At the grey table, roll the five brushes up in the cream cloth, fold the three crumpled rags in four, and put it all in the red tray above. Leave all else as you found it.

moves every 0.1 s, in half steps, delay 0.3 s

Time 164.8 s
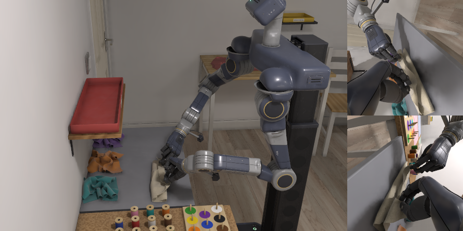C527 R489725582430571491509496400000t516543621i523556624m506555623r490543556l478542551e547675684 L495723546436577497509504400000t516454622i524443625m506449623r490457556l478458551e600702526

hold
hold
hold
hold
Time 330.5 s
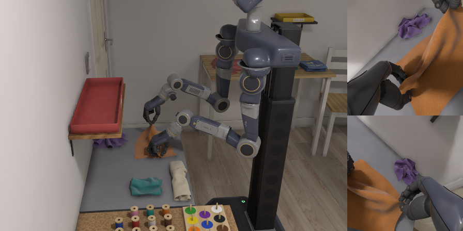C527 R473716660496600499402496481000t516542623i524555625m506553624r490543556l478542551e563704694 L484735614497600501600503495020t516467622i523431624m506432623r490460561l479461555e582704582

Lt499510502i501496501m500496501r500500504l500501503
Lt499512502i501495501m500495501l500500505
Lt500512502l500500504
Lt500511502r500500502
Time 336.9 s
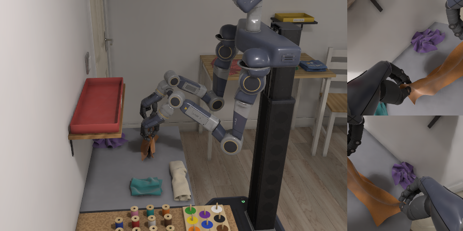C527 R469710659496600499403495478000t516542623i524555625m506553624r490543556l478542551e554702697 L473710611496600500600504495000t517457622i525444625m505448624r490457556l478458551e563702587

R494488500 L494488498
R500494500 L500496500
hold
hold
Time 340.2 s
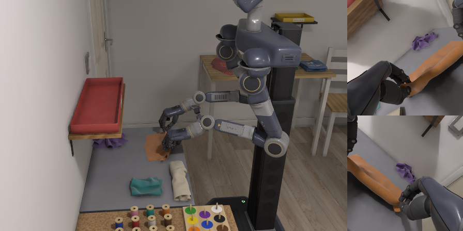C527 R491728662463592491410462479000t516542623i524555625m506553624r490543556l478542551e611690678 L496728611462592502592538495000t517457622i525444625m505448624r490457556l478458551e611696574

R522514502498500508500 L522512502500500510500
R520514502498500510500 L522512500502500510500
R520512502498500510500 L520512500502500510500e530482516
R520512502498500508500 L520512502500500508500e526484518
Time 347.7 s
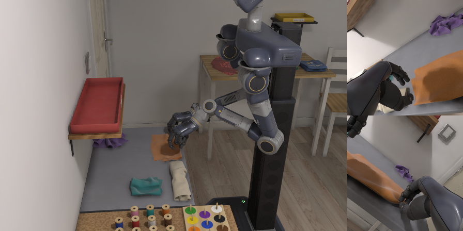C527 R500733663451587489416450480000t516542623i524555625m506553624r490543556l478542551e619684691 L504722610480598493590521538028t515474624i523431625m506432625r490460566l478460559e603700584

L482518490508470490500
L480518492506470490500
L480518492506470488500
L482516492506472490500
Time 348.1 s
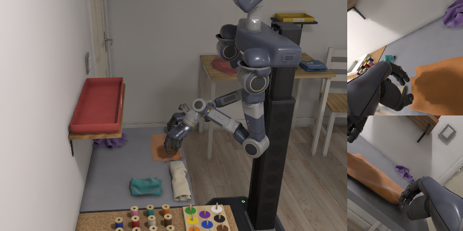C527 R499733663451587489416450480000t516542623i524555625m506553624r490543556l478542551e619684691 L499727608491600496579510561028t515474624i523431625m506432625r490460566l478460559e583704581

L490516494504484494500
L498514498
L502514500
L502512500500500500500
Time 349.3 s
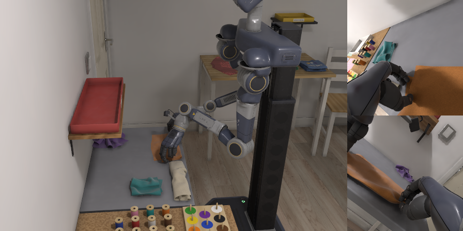C527 R500733663451587489416450480000t516542623i524555625m506553624r490543556l478542551e619684691 L495735606500600500564501577028t515474624i523431625m506432625r490460566l478460559e572703579

L504504500500516500500t500505501i500497500m500496500
L508506498498518500500t500506501
L510506500498516500500t499508501i500496500m500496500
L508506500500516500500t498508500
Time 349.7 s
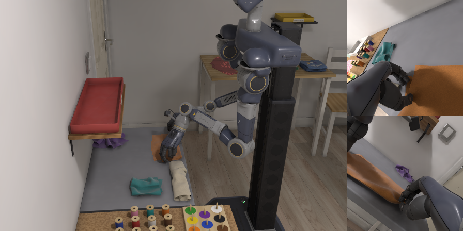C527 R499733663451587489416450480000t516542623i524555625m506553624r490543556l478542551e619684691 L495735606500600500568500573030t516475624i523430625m506430625r490460566l478460559e574704579

L508506500500516500500t498510500i500497500m500497500
L508506500498514500500t498510500i500498500
L508504500498514500500t498511500i500497500m500497500
L508504498500512500500i500497500m500497500
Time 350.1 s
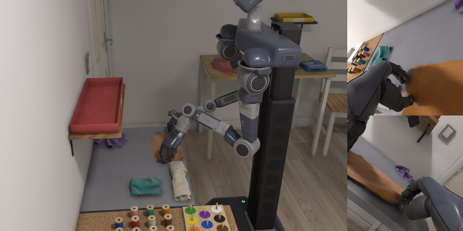C527 R499733663451587489416450480000t516542623i524555625m506553624r490543556l478542551e619684691 L496735606500600500576500565038t516479624i523426625m506426625r490460566l478460559e580704580

L508506498500512500500t499509500i500496500m500496500
L508504500498512500500
L510504500498510502500t499507500i500496500m500496500
L508504500500510502500
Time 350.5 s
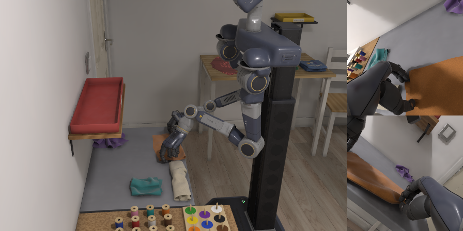C527 R499733663451587489416450480000t516542623i524555625m506553624r490543556l478542551e619684691 L497735606500600500582500557051t515488624i523422625m506422626r490460566l478460559e585704582

L508504500500510500500t499506500i500496500m500496500
L508504500498508500500t499504500m500498500
L508504500498508500500t499502500
hold
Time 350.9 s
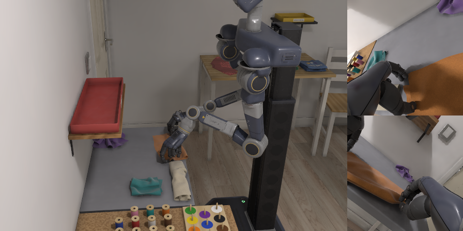C527 R500733663451587489416450480000t516542623i524555625m506553624r490543556l478542551e619684691 L498735606500600500586500551060t515493624i523418625m506418626r490460566l478460559e589703583

Lt500496500i500502500m500502499
L502504498t500490500i500504500m500504499r500499498l501500499
Lt501486500i500506500m500506499r500500497l501500497
Lt500488500r500500497
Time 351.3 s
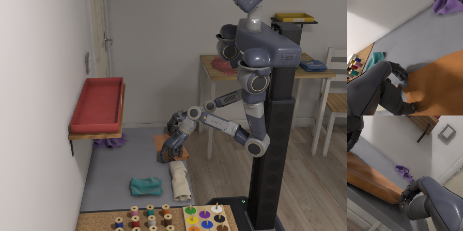C527 R500733663451587489416450480000t516542623i524555625m506553624r490543556l478542551e619684691 L499735606500600500588500548062t515494624i523417625m506417625r490460566l478460559e590703584

Lt500492500i500504500m500503500r500500497l500500498
Lt500496500i500503500m500502501r500500497l500500498
Lr500500497l500500498
Lt500498500m500502500r500499498l500499499
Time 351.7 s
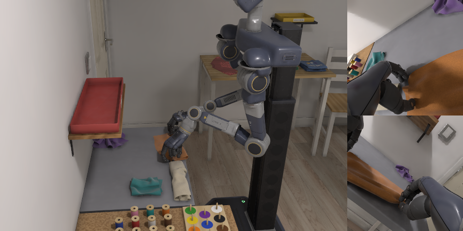C527 R500733663451587489416450480000t516542623i524555625m506553624r490543556l478542551e619684691 L499735606500600500588500548047t515485624i523423625m506423624r490460563l479460556e591703584

Li500501500r500499500
L500504498r500499502l500500502
L500498498r500500502
L500492496r500500502l501501502
L498484494500504502500
L500480494500510504500r500500501
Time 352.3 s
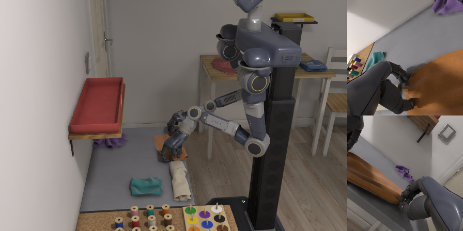C527 R500733663451587489416450480000t516542623i524555625m506553624r490543556l478542551e619684691 L499735606500600500588500548044t515484624i523425625m506426625r490459562l478460556e590703584

L502480494500518506500t500501500i500498500m500498500r500500502l500500501
L504478490500524506500t500502500i500496500m500496500l500500502
L506476488498530508500t500503500i500495500m500495500r500500502
L506476488498534510500t500501500i500498500m500498500
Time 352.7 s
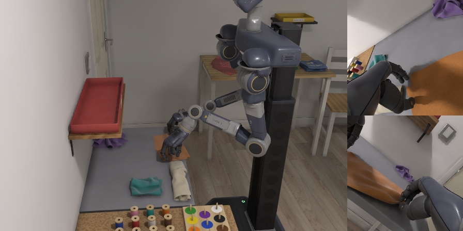C527 R499733663451587489416450480000t516542623i524555625m506553624r490543556l478542551e619684691 L499731605498600500591502541043t515483624i523425625m506425625r490459564l479461557e593702585

L504478486498534510500l500500501
L504476486498534510500t500499500m500500501
L506476486498536508500t500492500i500503500m500502500
L506478486500536508500t500496500i500504500m500504500
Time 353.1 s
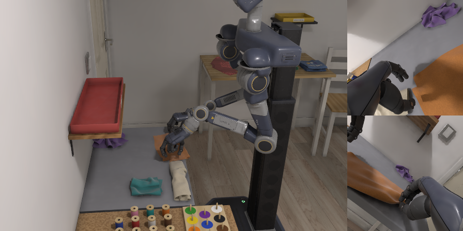C527 R500733663451587489416450480000t516542623i524555625m506553624r490543556l478542551e619684691 L499726602491600500598509518049t515485624i523421625m506421625r490459565l479461559e602700588

L504478486500534510500t500495500i500503500
L504478488498532508500t501487498i500507499m500507499r500500498l500500498
L504486492498520506500t500496500i500502500m500501500r500501500l501500500
Lt500504500i500499500l500500501
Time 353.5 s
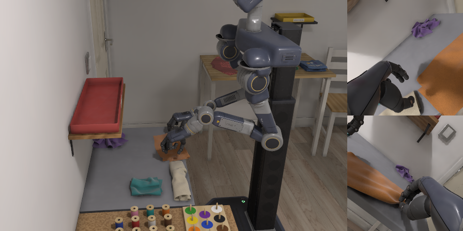C527 R499733663451587489416450480000t516542623i524555625m506553624r490543556l478542551e619684691 L500721599485599502598515492040t515480624i523425625m506425625r490459566l479461560e607698589

Lt499508501
L500500502r500500501
Rt501515494m500493497
R502498500t500510496i499493497m500496498r500499502l500499501
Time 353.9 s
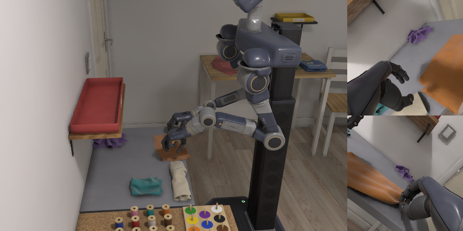C527 R500733663451587489416450480000t516542623i524555625m506553624r490543556l478542551e619684691 L500719598482598503597518483036t515477624i523426625m506426625r490460565l479461560e608698589

Rt499499500i500501499m500503500r500499504l501498505
R502498500t499492501i500505500m500506501r500499505l500499505
R500496500t498489502i499506500m500508501r500499504l500499504
Rt499490502i500507501m500507501
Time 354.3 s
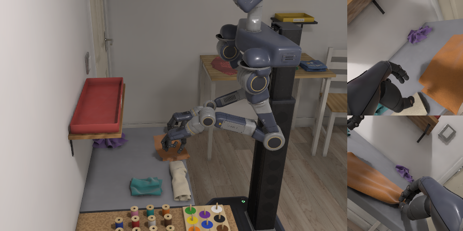C527 R500733663451587489416450480000t516542623i524555625m506554624r490542558l478540553e619684691 L500719598482598503597518483040t515480624i524426625m506426625r490460566l478461560e607698589

R502496500t500493501i500505501m500506501r500500502l500500502
R504496500t500495500i500504500m500504500r500500502
R504492502500496498500t500496500i500504500m500503500r500500502l501500502
R506486502502492494500t500497500i500504500m500503500r500500502
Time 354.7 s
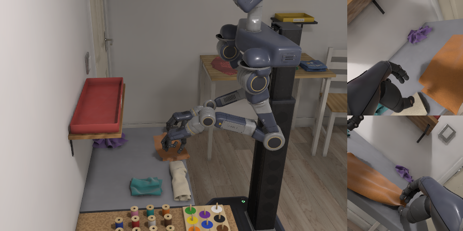C527 R500733663451587489416450480015t515532624i524562625m506562625r490541562l478539557e620683691 L500719598482598503597518483040t515480624i524426625m506426625r490460566l478461560e607698589

R508482502502490490500t500496500i500504500m500504500e502500500
R510482500504488488500i500503500r500499501l500500501e500502502
R508480498506482488500t500496500i500503500m500503500r500499501e492508518
R504482494506476488500
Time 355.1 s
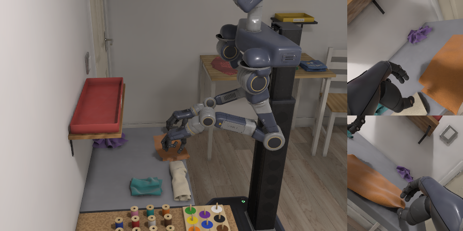C527 R501730663456589487415454475026t515527624i524567625m506567625r490541565l479539559e620683692 L500719598483598503597518483040t515480624i524426625m506426625r490460566l478461560e607698589

R500484492506474488500t500497500i500502500m500503500
R496486490506470490500m500502500
R496486488508468490500t500498500i500502500m500502500
R496486486508468490500i500502500
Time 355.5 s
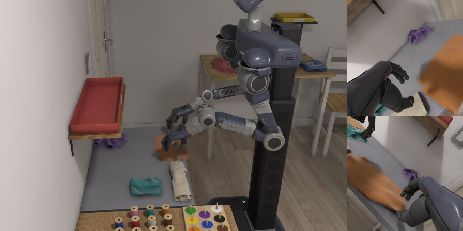C527 R502726662466593485416463459033t515523624i524571625m506571625r490540566l479539560e616686697 L500719598482598503597518483040t515480624i524426625m506426625r490460566l478461560e607698589

R496488486508468490500t500498500i500503500m500502500
R496488486508468488500i500502500
R496488486508468488500t501497500i500502500m500503500
R496490486508468490500m500502500
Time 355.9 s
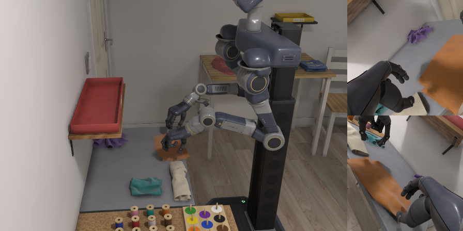C527 R502724660476596484425471440036t514521624i524573625m506573625r490540566l479539560e608691701 L500719598482598503597518483040t515480624i523426625m506426625r490460566l478461560e607698589

R496492484506468492500i500501500
R496496480506466494500t500499500i500501500
R494500478506466496500m500501500
R494504476506468498500
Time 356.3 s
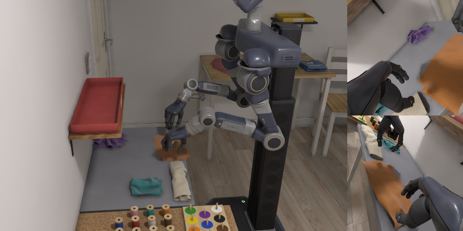C527 R501722657487598485440480422042t515518624i524575625m506575625r490540566l479539560e595698699 L500719598483598503597518483040t515480624i524426625m506426625r490460566l478461560e607698589

R494506476506468498500t500499500i500501500
R494508476506468498500
R494506476506468500500t500499500i500501500m500501500
R494506474506468500500
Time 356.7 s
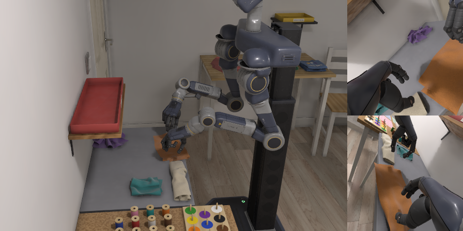C527 R500723651494599488464486408043t515518624i524576625m506576625r490540566l479539560e579703692 L500719598483598503597518483040t515480624i524426625m506426625r490460566l478461560e607698589

R494508474506468498500t500499500i500501500
R494508476504468498500
R494506476504468500500t500499500i500501500m500501500
R494506476506468500500
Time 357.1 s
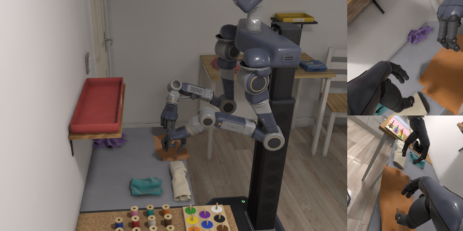C527 R498724646497600491485490402045t515517624i524577625m506577625r490540566l479539560e571704688 L500719598483598503597518483040t515480624i524426625m506426625r490460566l478461560e607698589

R494506476506468498500t500499500i500501500
R494506474506468498500
R494506478504472500500
R498502488502484500500
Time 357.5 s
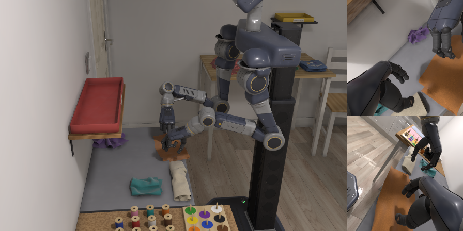C527 R497726641499600494510494401047t515516624i524578625m506578625r490540566l479539560e561704683 L500719598483598503597518483040t515480624i524426625m506426625r490460566l478461560e607698589

hold
R502500500
hold
R502502500
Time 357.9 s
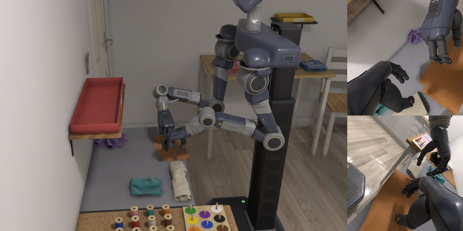C527 R496727637501600497526497404047t515516624i524578625m506578625r490540566l479539560e554702679 L500719598483598503597518483040t515480624i524426625m506426625r490460566l478461560e607698589

R504508496
R506516490502500502500
R506520488
R506518490
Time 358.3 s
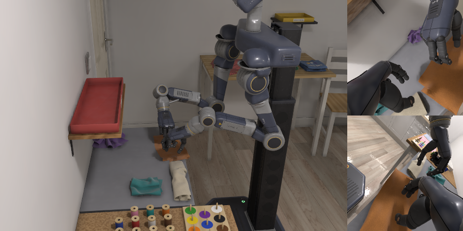C527 R496728637501600497526497403047t515516624i524578625m506578625r490540566l479539560e554702679 L500719598483598503597518483040t515480624i524426625m506426625r490460566l478461560e607698589

R504514494
R502512498
R502510500
R502510500
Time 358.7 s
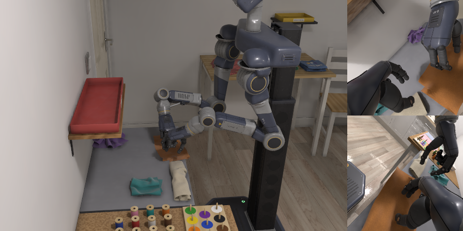C527 R497732635500600498526498403047t515516624i524578625m506578625r490540566l479539560e556703679 L500719598483598503597518483040t515480624i524426625m506426625r490460566l478461560e607698589

R502508500
R502506502
R500506502
R500506500
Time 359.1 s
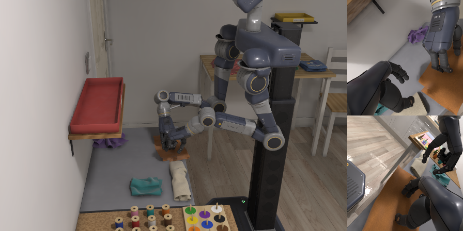C527 R497735635500600498526498403047t515516624i524578625m506578625r490540566l479539560e557703680 L500719598483598503597518483040t515480624i524426625m506426625r490460566l478461560e607698589

hold
Rt499499500
R502506502
hold
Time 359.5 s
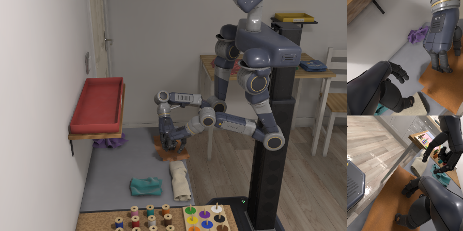C527 R497735635500600498526498403048t516516624i524578625m506578625r490540566l479539560e556703680 L500719598482598503597518483040t515480624i524426625m506426625r490460566l478461560e607698589

Rt499500500i500499500m500499500
Rt500507499i500496499m500496499r500500499l500500499
Rt500513498i499493499m500493498r500500497l500500497
Rt501517497i499492499m500492498l501500497
Rt501518497i499492499m500492498r500500497
Rt501511498i500494499m500494499r500500497l501501498
Rt500502501i500496500m500497501l501500498
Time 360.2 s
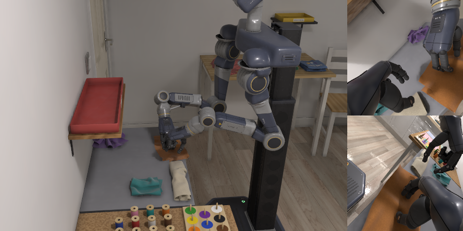C527 R497735635500600498526498403031t516526622i523572624m506572624r490540563l479539557e557703680 L500719598483598503597518483040t515480624i524426625m506426625r490460566l478461560e607698589

Rt499496502r500500497l500500498
Rt499495502i500500501m500501501l500500498
Rt499494502i500501501m500502501r499500500l500500501
Rt499490502i501504501m500505501r500500502l501499502
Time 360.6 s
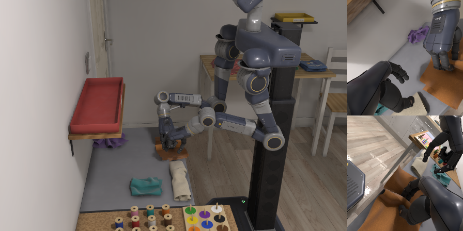C527 R497735635500600498526498403017t516534622i523567624m506566624r490540560l479540555e557703680 L500719598483598503597518483040t515480624i524426625m506426625r490460566l478461560e607698589

Rt499488502i501505501m500506501r500501505l500499505
Rt499488502i501505501
R502504502t500489501i500504500m500504500r500501503
Rt500490501i500503500m500502500r500500502l500500501
Rt500491501i500503500m500500501
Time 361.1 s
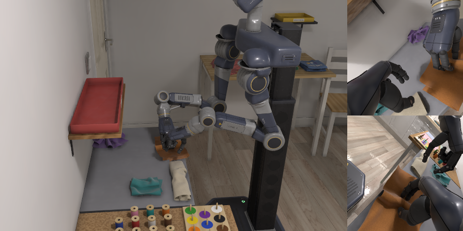C527 R497735635500600498526498403026t515529623i523569625m506570625r490540562l479539557e557703680 L500719598482598503597518483040t515480624i524426625m506426625r490460566l478461560e607698589

Rt500496501i500501500m500500501
Rt501507499i500496499m500497499
Rt501517497i499491499m500493498r500500497l501500498
Rt502523494i499488498m500490497
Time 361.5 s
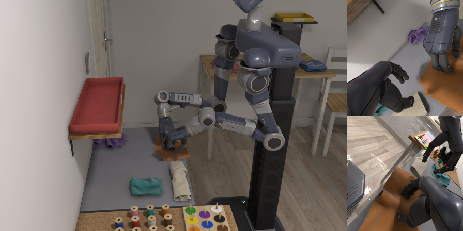C527 R497735634500600498526498403037t515521624i524574625m506573626r490540566l479539559e556703680 L500719598483598503597518483040t515480624i524426625m506426625r490460566l478461560e607698589

Rl501501497
Rt500506499m500496499r500500497l501500497
Rt499498502i500498500m500500501l500500498
Rt499495502i500499500l500500499
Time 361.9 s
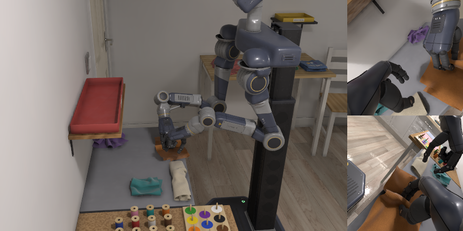C527 R497735635500600498526498403010t516539620i523565624m506565623r491540563l479539557e557703680 L500719598483598503597518483040t515480624i524426625m506426625r490460566l478461560e607698589

Rt499491503i501502501m500503502r499500502l500500501
Rt499487503i501505501m500504501l500500504
Rt499487503m500504502r500500502
Rt499487502i500505501m500504501r500500502
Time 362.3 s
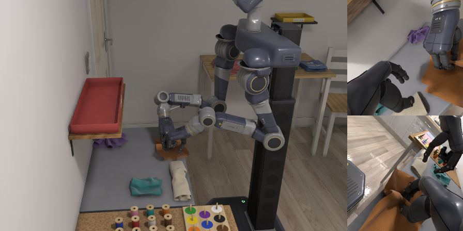C527 R497735635500600498526498403011t516538622i523563624m506564624r490540561l479539555e557703680 L500719598482598503597518483040t515480624i524426625m506426625r490460566l478461560e607698589

Ri500502501m500501501r500500502
Rt500492502r500500502l500500501
Rt500497501i500501500r500500502
Rt501506499i500498499m500497499r500501500l500500499
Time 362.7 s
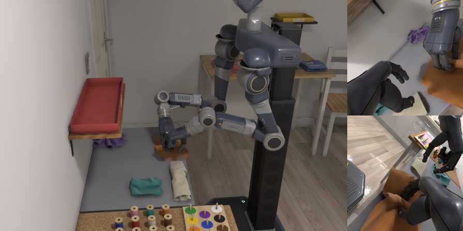C527 R497735635500600498526498403025t515528623i523568625m506568625r490540564l479539559e557703680 L500719598482598503597518483040t515480624i524426625m506426625r490460566l478461560e607698589

Rt501511498i500495499m500495498r500500497l501500497
Rt502518495i499492498m500492497
Rt502521493i499490498m499490497r500500497l501501497
Rt502517494i499491498m499492497r500500497
Ri499492498m500493498l500500498
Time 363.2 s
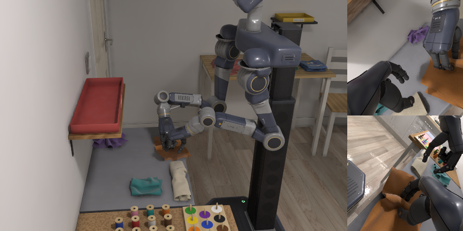C527 R497735635500600498526498403015t515534623i524565624m506564624r490540564l479539558e557703680 L500719598483598503597518483040t515480624i524426625m506426625r490460566l478461560e607698589

Rt500510496i499492498m500494498r500500497l500500498
Rl500500498
Rt500511496i499491498m500493498r500501497l500501498
Ri499491497m500492497l500501498
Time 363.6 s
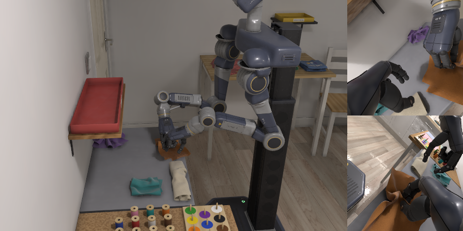C527 R497735635500600498526498403000t517546620i523560624m506558623r490540560l479540555e557703680 L500719598483598503597518483040t515480624i524426625m506426625r490460566l478461560e607698589

Rt500512495i499490497
Rt500513494m500491496r499501499l500501499
Rl500501499
Rr500501499
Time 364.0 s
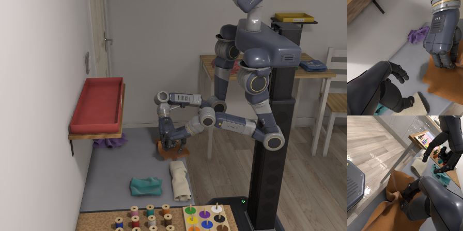C527 R497735635500600498526498403000t517546620i523560624m506558624r490541557l478541552e557703680 L500719598483598503597518483040t515480624i524426625m506426625r490460566l478461560e607698589

Ri498490496m499491496r500501499
Rt500514494
hold
hold
Ri498489496r500501500
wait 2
R502498502
R502494502
R500490500
R500486500i499489496
R500484500
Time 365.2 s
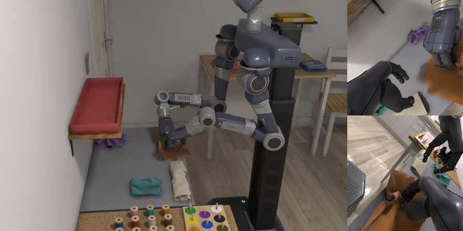C527 R497735635500600498526498403000t517546621i523560625m506557624r490543556l478542551e557703680 L500719598483598503597518483040t515480624i524426625m506426625r490460566l478461560e607698589

R500484500500502500500
R498480500
R496476502
R496474502500502500500
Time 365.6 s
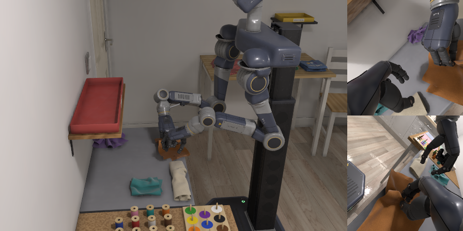C527 R497732635500600498526498403000t518546621i524560625m506557624r490543556l478542551e556703680 L500719598483598503597518483040t515480624i524426625m506426625r490460566l478461560e607698589

R496474502
R496472502498502500500
R496472502498504500500
R494472502
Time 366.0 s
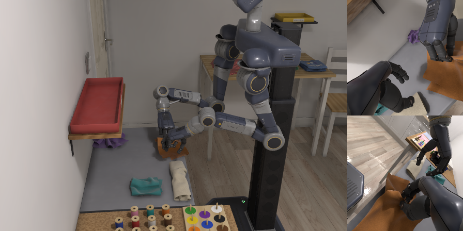C527 R496727635500600498524498403000t518546621i524560625m506557624r490543556l478542551e554702679 L500719598483598503597518483040t515480624i524426625m506426625r490460566l478461560e607698589

R494472502500502500500
R494472502500504500500
R494474504500508500500
R494474506498512498500
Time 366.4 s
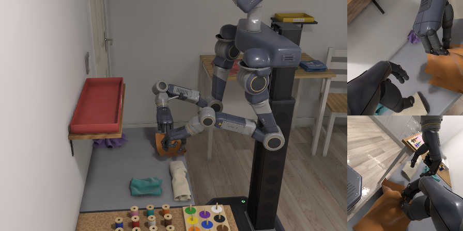C527 R494720635500600497522497403000t518546621i524560625m506557624r490543556l478542551e551701677 L500719598483598503597518483040t515480624i524426625m506426625r490460566l478461560e607698589

R492474508498514500500
R490476510500518500500
R488478510500522500500
R488476510498522500500
